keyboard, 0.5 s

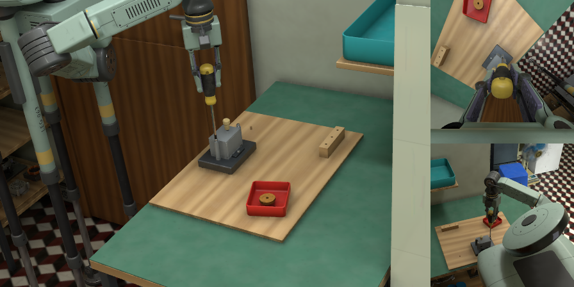R -104 748 1513, 0 100 0, -99 0 -12, 31. Base. Camera 1008, -6 52 85, 99 11 0

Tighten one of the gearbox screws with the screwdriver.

> a3 w1 e39 x31
